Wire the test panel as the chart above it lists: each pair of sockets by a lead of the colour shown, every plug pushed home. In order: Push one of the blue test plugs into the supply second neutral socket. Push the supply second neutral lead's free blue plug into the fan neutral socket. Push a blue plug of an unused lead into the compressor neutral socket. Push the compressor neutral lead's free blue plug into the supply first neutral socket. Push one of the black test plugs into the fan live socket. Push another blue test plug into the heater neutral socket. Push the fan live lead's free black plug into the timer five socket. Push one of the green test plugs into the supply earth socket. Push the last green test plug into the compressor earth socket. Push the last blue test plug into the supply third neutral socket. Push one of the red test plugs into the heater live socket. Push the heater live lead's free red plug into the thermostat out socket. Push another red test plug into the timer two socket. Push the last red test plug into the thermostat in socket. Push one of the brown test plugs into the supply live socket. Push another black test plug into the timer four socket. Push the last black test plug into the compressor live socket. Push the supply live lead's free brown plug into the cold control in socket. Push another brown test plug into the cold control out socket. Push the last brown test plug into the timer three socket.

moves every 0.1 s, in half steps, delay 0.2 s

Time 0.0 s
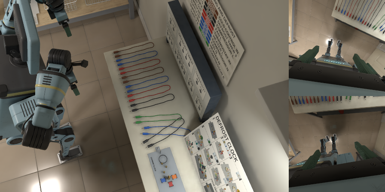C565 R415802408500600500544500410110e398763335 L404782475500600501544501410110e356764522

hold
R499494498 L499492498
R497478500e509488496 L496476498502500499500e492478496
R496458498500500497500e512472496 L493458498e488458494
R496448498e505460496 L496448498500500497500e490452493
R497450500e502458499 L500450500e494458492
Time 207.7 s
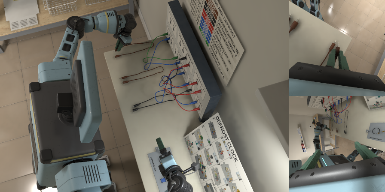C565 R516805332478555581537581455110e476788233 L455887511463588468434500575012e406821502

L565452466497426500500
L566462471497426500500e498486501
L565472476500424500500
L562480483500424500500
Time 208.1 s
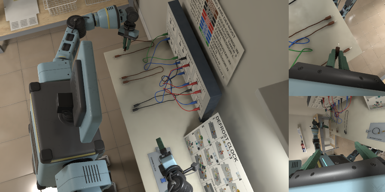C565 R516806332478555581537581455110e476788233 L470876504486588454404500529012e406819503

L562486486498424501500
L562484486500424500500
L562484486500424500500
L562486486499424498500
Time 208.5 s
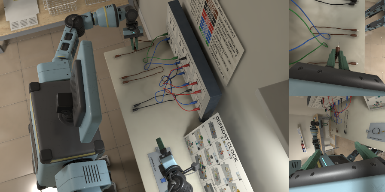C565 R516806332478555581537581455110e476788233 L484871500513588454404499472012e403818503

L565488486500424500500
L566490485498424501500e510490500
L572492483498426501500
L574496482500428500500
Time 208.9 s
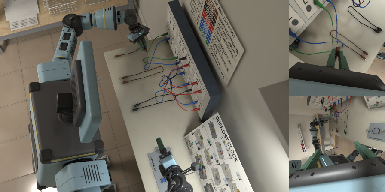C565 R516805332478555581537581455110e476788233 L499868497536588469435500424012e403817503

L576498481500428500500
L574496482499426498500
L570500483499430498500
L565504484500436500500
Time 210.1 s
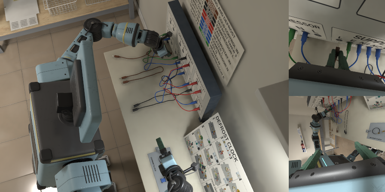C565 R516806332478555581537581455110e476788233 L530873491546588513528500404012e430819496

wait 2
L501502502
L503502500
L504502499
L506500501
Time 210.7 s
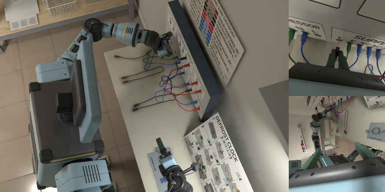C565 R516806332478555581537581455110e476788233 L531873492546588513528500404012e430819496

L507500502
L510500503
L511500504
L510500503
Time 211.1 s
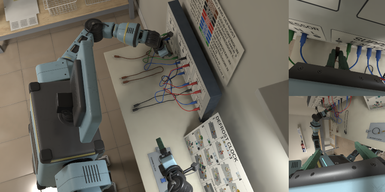C565 R516806332478555581537581455110e476788233 L532873492546588513528500404012e431819495

L511500502
L512500503
L514500502
L514500502
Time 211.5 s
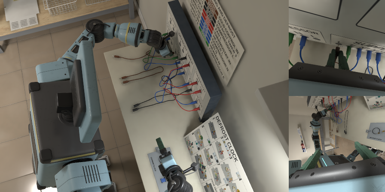C565 R516805332478555581537581455110e476788233 L534873493546588513528500404012e433819494

L515500504
L518500504
L518500504
L518500504
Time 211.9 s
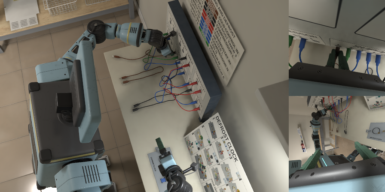C565 R516805332478555581537581455110e476788233 L536873493545588513528500404012e435819493

L524500505
L525500506
L506504501499500498500
L506502501499500496500
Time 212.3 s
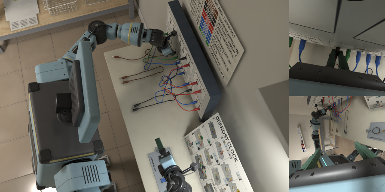C565 R515805332478555581537581455110e476788233 L536873493544589513528500404012e436819492

hold
hold
hold
hold
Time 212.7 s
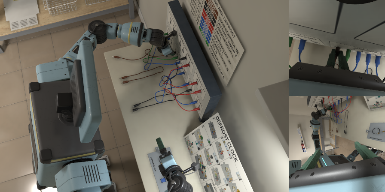C565 R516805332478555581537581455110e476788233 L536873493544589513528500404012e436819493

hold
hold
L503502500500500500500
hold
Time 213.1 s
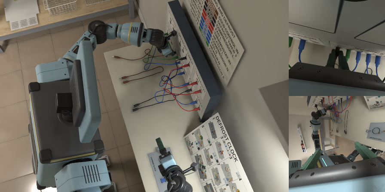C565 R516805332478555581537581455110e476788233 L536873493545589513528500404012e435819493

hold
hold
L500500500
hold
hold
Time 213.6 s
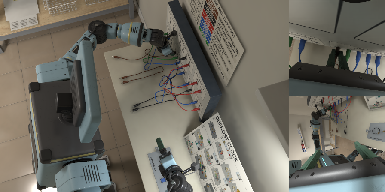C565 R516806332478555581537581455110e476788233 L536873493544589513528500404012e435819493

hold
L500500500500500500511
hold
hold
hold
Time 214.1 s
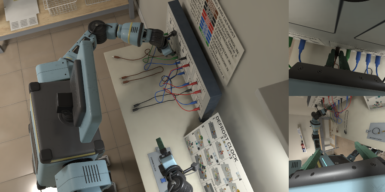C565 R516805332478555581537581455110e476788233 L536873493544589513528500404023e435819493

hold
L494494499500500497500
L486488495502500496500
L470480487502504496500
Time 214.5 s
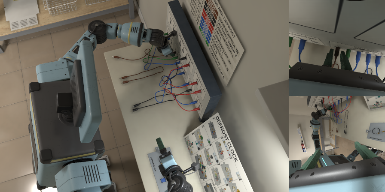C565 R516806332478555581537581455110e476788233 L536873493545588513528500404023e434819494

L459476478502512499500
L455486466501530502500
L457498452501548502500
L460510443503562500500
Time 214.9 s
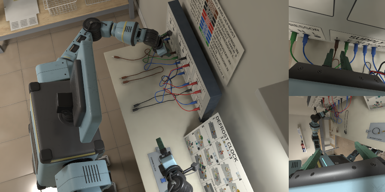C565 R516805332478555581537581455110e476788233 L528868488547588509517501401023e426818497

L462514436504570502500
L461518434504572502500e480500507
L461518434503572500500
L460518437502574499500
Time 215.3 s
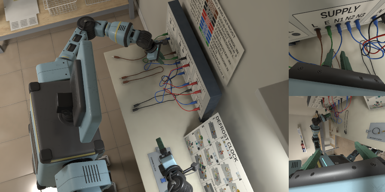C565 R516806332478555581537581455110e476788233 L519871474545588487467503406023e420819500

L459520438504574499500
L456522438504572499500
L453524438503574498500
L456524441503574498500e511508494
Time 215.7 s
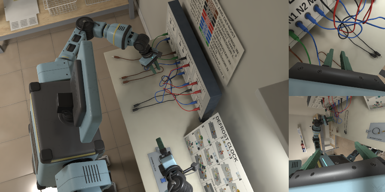C565 R516805332478555581537581455110e476788233 L510876460532589467422505438023e419821500

L456524441503572498500e521506492
L456522441502572496500
L457524442500574497500
L460520443500574497500
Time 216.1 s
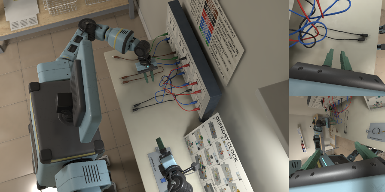C565 R516806332478555581537581455110e476788233 L500881447512589456401508488023e422823498

L462520446502572496500
L464520445502572496500e543510478
L464520445500572497500e546508475
L466518448498570497500e545510474
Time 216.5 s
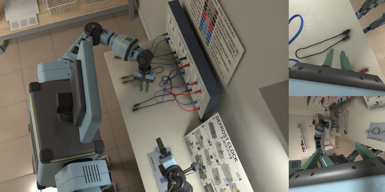C565 R516805332478555581537581455110e476788233 L491885434489589456410510543023e430827494

L468518454498564497500
L476512465500548497500
L485510476502530499500
L494504489500514500500
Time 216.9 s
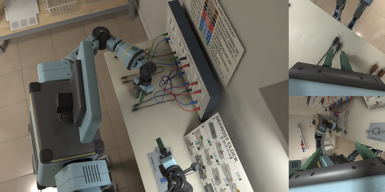C565 R516806332478555581537581455110e476788233 L485889424472589465440512579023e439829489

hold
L500500500
hold
hold
hold
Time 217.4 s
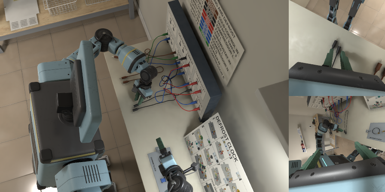C565 R516805332478555581537581455110e476788233 L484889423469589466445512583023e441830488

L497514502500508500496
L494530502500514500500
L494538502500512500500
L494538502500510500500
L496534501
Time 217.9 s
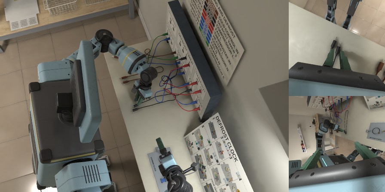C565 R516806332478555581537581455110e476788233 L483894423467589468450512586019e441832487

L500524500
L500512500
hold
hold
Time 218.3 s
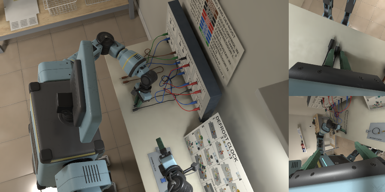C565 R516805332478555581537581455110e476788233 L483899423466589469453512588019e442835486

L500502500500500500481
hold
hold
L500500500
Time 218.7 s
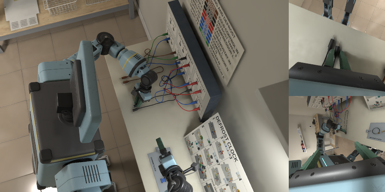C565 R516806332478555581537581455110e476788233 L482900423466589470453512588012e442835486

hold
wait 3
L500490500
L500478500500498500500
L506464505500488500500e494476512
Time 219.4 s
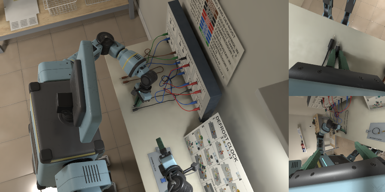C565 R516805332478555581537581455110e476788233 L482899423466589470453512588011e442834486

L511452514500476500500
L520446523501456502500
L527448530501440502500
L532448536500430503500
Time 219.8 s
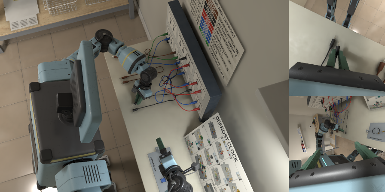C565 R516805332478555581537581455110e476788233 L484891425471589466442512580011e438829490

L532448539501426504500
L536448541501426504500e459468526
L537448540500426503500e460468523
L537448540500426503500e464474519
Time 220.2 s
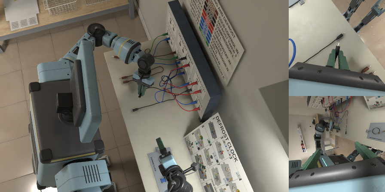C565 R516805332478555581537581455110e476788233 L491879433490589456408509539011e429823496

L540448543500426503500e471476514
L547448542498426504500e482476509
L554444542498426504500e495474504
L557444542498426504500e503476500
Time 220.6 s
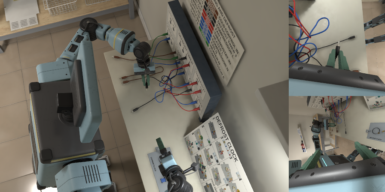C565 R516805332478555581537581455110e476788233 L500867443514589457402507483011e422818499

L558442544498426501500e510476497
L558442541498426501500e514474495
L554448539497426502500e521474492
L552444539496424501500e523472490
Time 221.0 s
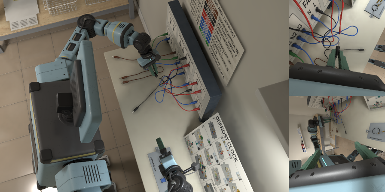C565 R516806332478555581537581455110e476788233 L513855453534589470426505433011e424812498

L548448537497426502500e532474486
L546446538496426501500e538470481
L545448536497426500500e539468478
L542456533497432500500e539468476
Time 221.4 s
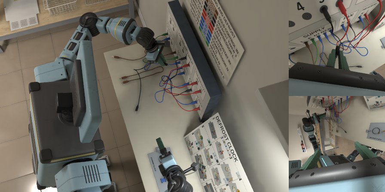C565 R516806332478555581537581455110e476788233 L524843461544589490474502403011e431806496

L539466528497440500500e542478473
L531490522497458500500e530488480
L524512515500478500500e520500487
L516516508500492500500
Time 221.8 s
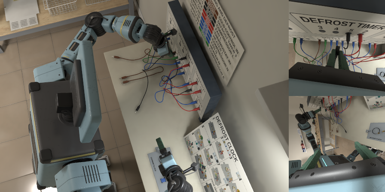C565 R516806332478555581537581455110e476788233 L533834468544589510522500403011e439801490

L510518503
hold
hold
hold
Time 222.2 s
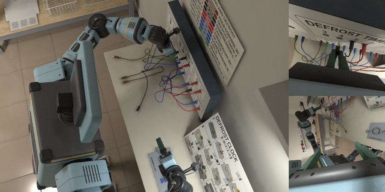C565 R516805332478555581537581455110e476788233 L536838470544589513528500404011e441802489

hold
hold
hold
hold
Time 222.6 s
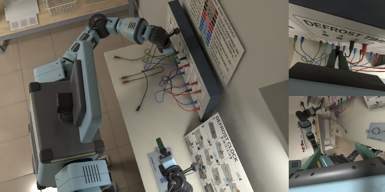C565 R516805332478555581537581455110e476788233 L536838470544589513528500404011e441802489

hold
hold
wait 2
L501502502
L502502503
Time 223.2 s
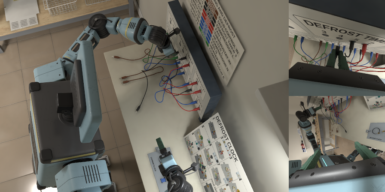C565 R516806332478555581537581455110e476788233 L536838470544589513528500404011e441802489

L504504502
L506502501
L508500501
L510500503
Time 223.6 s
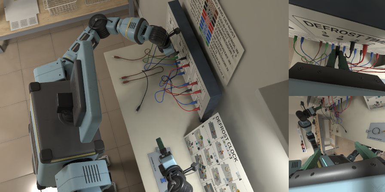C565 R516806332478555581537581455110e476788233 L537838471544589513528500404011e442803489

L510500503
L510500503
L511500504
L512500503
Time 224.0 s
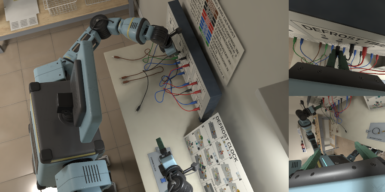C565 R516805332478555581537581455110e476788233 L539838471544589513528500404011e443803488

L512500503
L515500504
L516502505
L516500505
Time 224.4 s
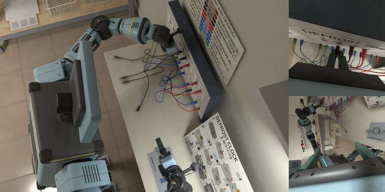C565 R516805332478555581537581455110e476788233 L540838472543589513528500404011e445803487

L519502506
L523502508
L526502508
L525502506
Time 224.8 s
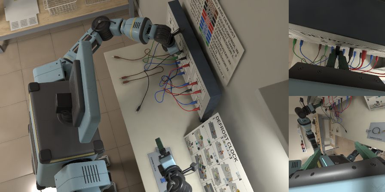C565 R516805332478555581537581455110e476788233 L542838472542590513528500404011e446802486

L525502506
L506504501500500500500
hold
L506504501
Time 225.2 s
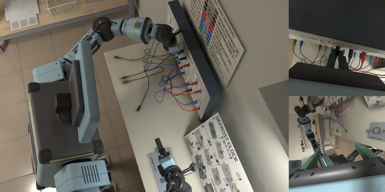C565 R516805332478555581537581455110e476788233 L542838472541590513528500404011e447802485

hold
hold
hold
L503502500500500500500
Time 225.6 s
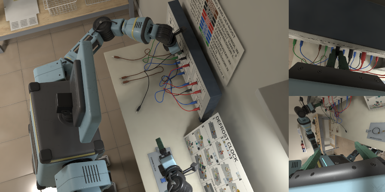C565 R516805332478555581537581455110e476788233 L542838472541590512528500404011e447802485

hold
hold
hold
L500500500
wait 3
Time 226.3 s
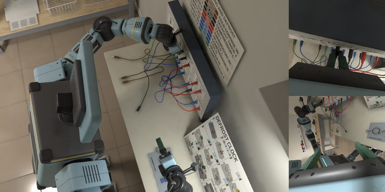C565 R516806332478555581537581455110e476788233 L542838472541591512528501404011e447802485

hold
L500500500500500500512
hold
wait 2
L497498500
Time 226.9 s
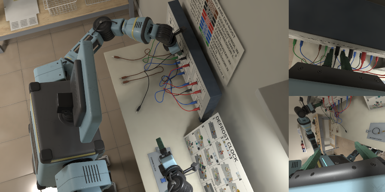C565 R516805332478555581537581455110e476788233 L542838472541591512528500404023e447802485

L492494499
L480488493500502500500
L462482483502506499500
L451486472500518497500
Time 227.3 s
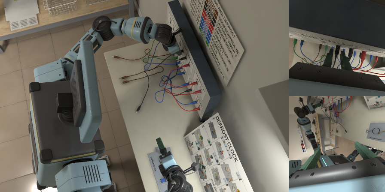C565 R516806332478555581537581455110e476788233 L540836472541591512528500404023e445802486

L446502455499536498500
L447522440500552500500
L449536428502566499500e461518524
L448542424499572498500
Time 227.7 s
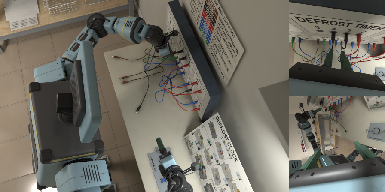C565 R516805332478555581537581455110e476788233 L529837462544590502503501400023e437804492

L446544425499572498500
L446546428499572498500
L448546434499572498500
L450546440499572498500
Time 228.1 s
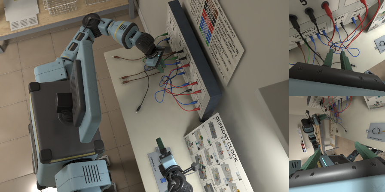C565 R516806332478555581537581455110e476788233 L517846445539589478450501413023e430810496

L450546443497572500500
L449546446497572500500e508522497
L452546449499572498500e512520493
L450550450499572498500e519524488
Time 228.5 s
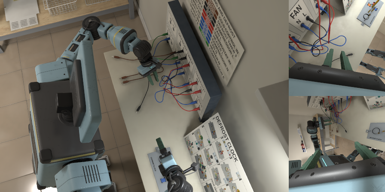C565 R516806332478555581537581455110e476788233 L506856432522588459412500452023e430816496

L451550454497570500500
L452564463498564501500
L459572476500552500500
L462582486500542500500
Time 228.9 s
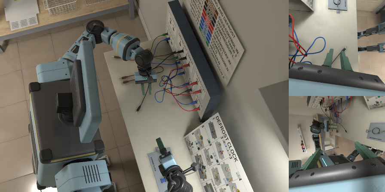C565 R516806332478555581537581455110e476788233 L495868422499588452400500503023e434822493

L466586495500534500500
L473576500500528500500e502528493
L481554502500520500500e502516496
L490530500500510500500
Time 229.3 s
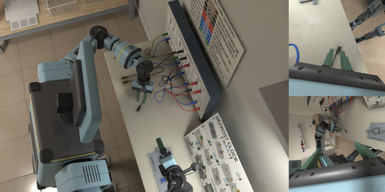C565 R516806332478555581537581455110e476788233 L487888420484587454405500532023e435830491

L496512498
hold
L500500500500500500500
hold
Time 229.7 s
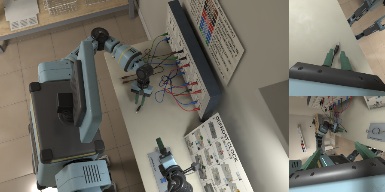C565 R516805332478555581537581455110e476788233 L486890420483587454406500535023e435832491

hold
L496512495500500500503
L494526489
L494536489
L496538491
L497532492
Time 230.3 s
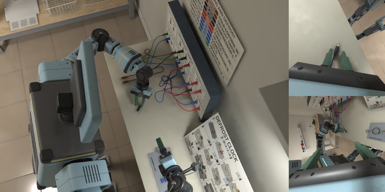C565 R516806332478555581537581455110e476788233 L485895418483587454406500535026e435834490

L498522497
L500510500
L500504500
hold
